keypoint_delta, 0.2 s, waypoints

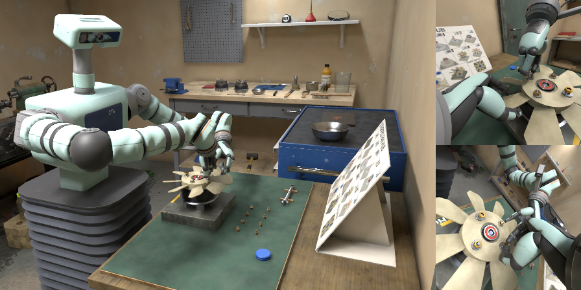R -44 443 1003, 0 100 -1, 26 1 97, 0, tips 15 30 90, 15 48 92, 6 37 57. L -22 463 1073, -46 76 -45, -70 0 71, 20, tips 13 -17 105, 12 -62 106, 5 -36 62. Base. Camera 583, -1 32 95, 100 4 0

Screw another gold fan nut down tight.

R500500498495501507504501493t501505498i501494497m500500498 L500500500503500497496500503t500499500i500502500m500500499 B500500500
